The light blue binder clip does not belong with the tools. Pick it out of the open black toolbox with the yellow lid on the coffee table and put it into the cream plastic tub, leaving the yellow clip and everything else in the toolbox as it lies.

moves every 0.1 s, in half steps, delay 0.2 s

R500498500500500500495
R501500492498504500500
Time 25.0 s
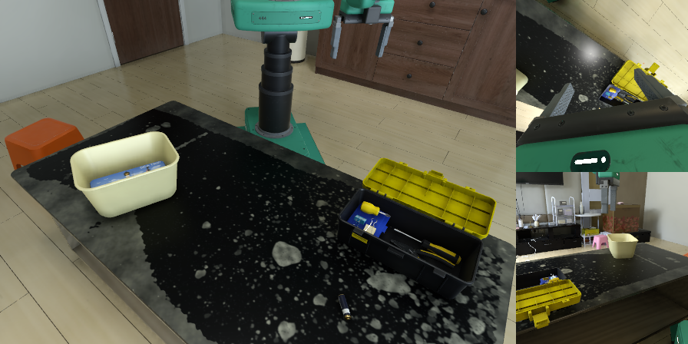C539 R569569452501600499599499512110e555459493

R502506479494508499491
R503514459488516500500
R505522440482524501489
R507530426478530502500
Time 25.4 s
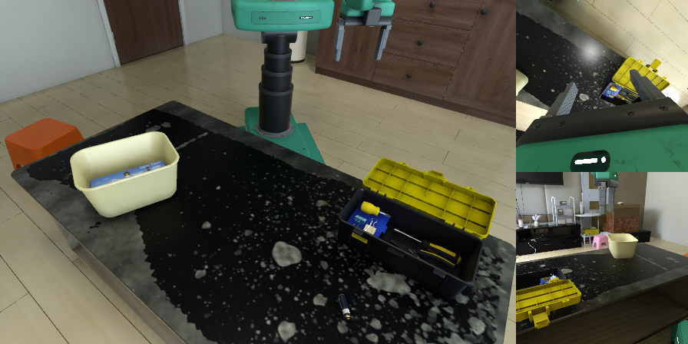C539 R569571446500600494600500504085e556461492

R504534422476532500489
R502534420476532500500
R501532418474532501489
R503534418474532503500
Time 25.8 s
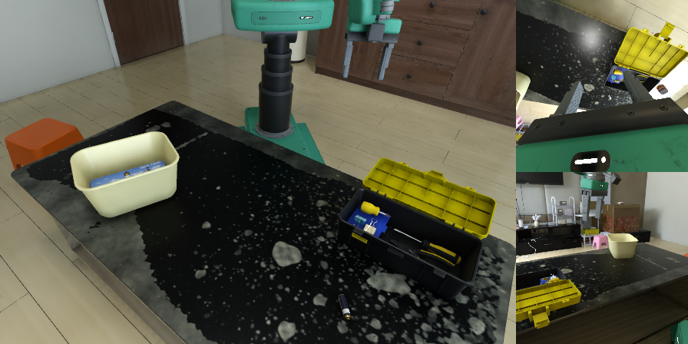C539 R570577431497598481599500484074e561470486

R503532418474532503489
R504532420474534501500
R503532418474534501489
R504532420472532501500
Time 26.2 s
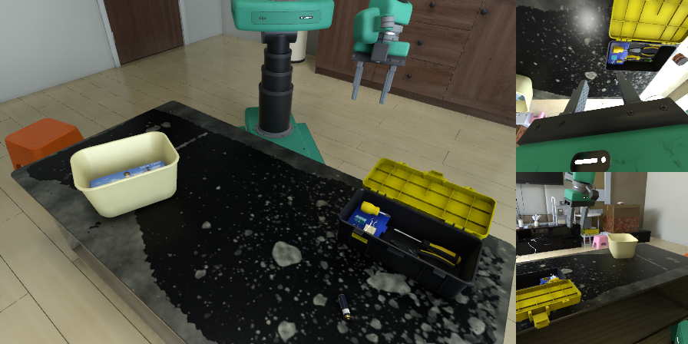C539 R571585414488594467592498461052e567483480

R504532420472530501490
R506530422473530499500
R506530424475530498495
R503526438478526500500
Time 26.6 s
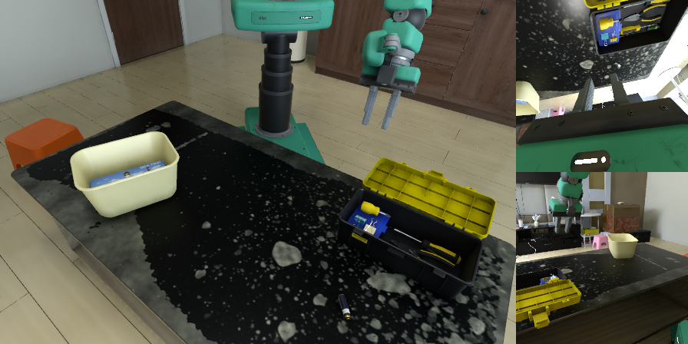C539 R571593395477586455579489439026e568500474

R502516455482518501500
R499506474488510500500
R500502488
hold
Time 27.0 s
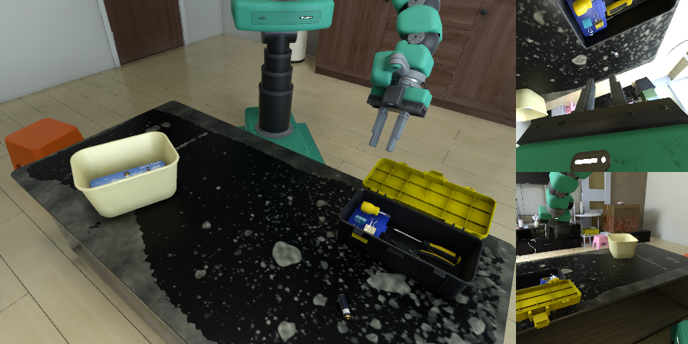C539 R572596387471582450571483432026e569515470

R498496500498500500500
hold
R500500500
R500510502e502512502
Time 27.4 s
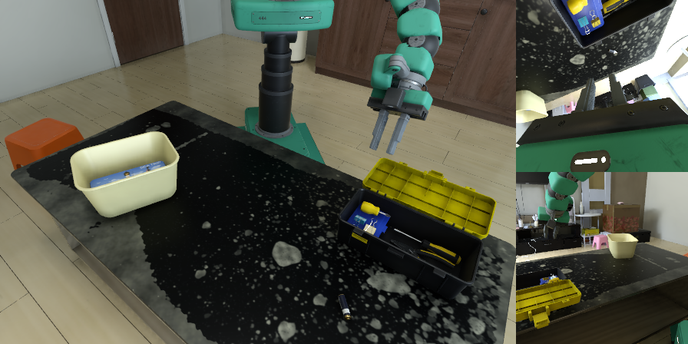C539 R572596387471581449571483432026e569515470

R500524502e504526499
R500538502e502540500
R500548500e502550500
R500554500e502558498
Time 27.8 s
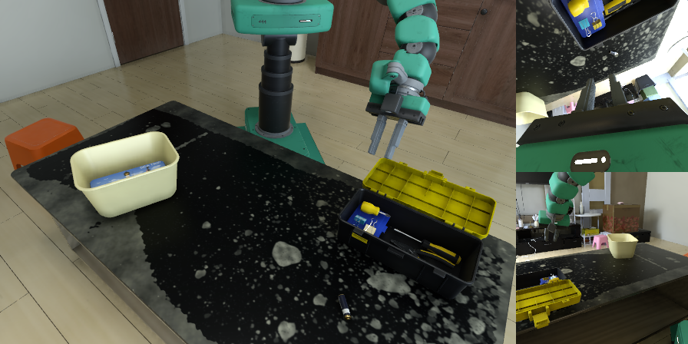C539 R571602387471581449571483432026e569520470

R502552500e502556500
R500544502e500548500
R500542502e500546500
R500540502e500546500
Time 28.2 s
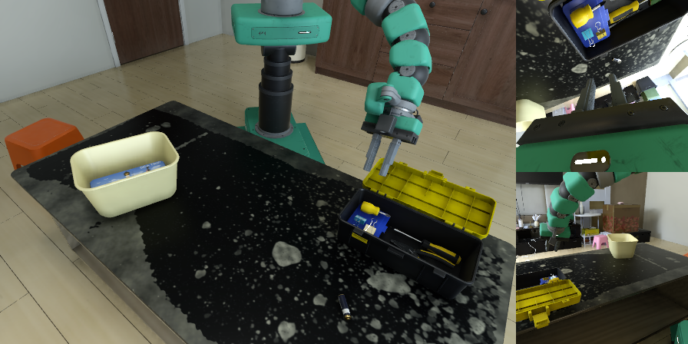C539 R571614387471581449571483432026e569531470

R500542502e500548500
R498542500e500546500
R500544500e500548500
R502538502e502542500
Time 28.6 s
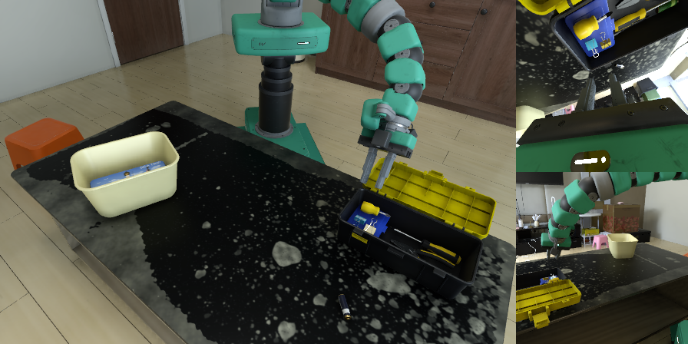C539 R571624387471581449571483432026e569541470

R500532502e500538500
R500524500e500532502
R498510500
hold
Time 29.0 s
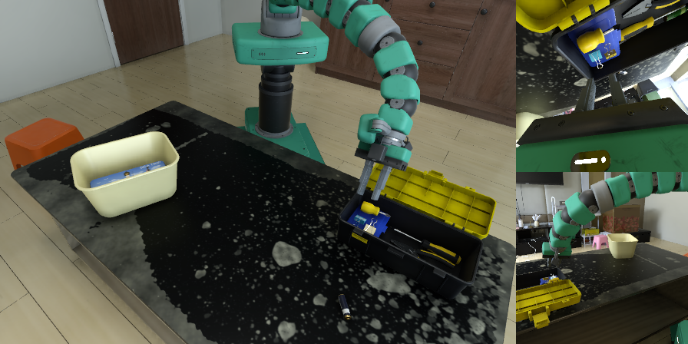C539 R572631387471581449571483432026e569549470

hold
hold
hold
R497502496504500497500
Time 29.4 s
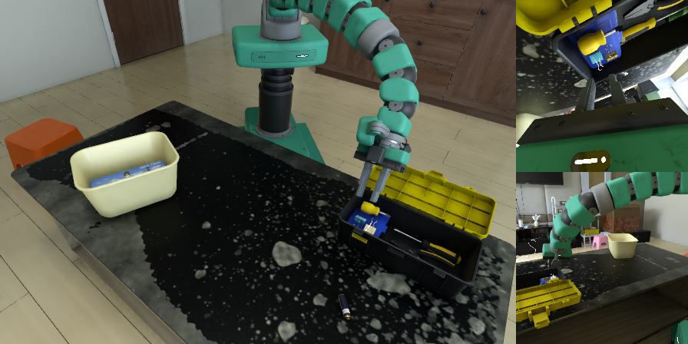C539 R571631387471581449571483432026e569549470

R494508491507500495500
R491516485511502494500
R489520484513502494500
R487526484511500494500
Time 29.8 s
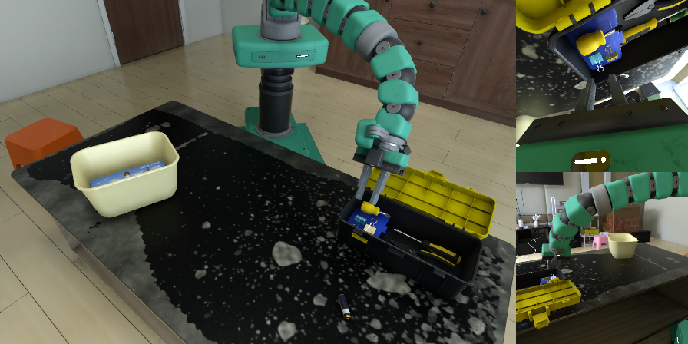C539 R571633385473584453570484431026e567553468

R491524483505500495500e494544487
R495524487
R494518491
R495510495e500512500
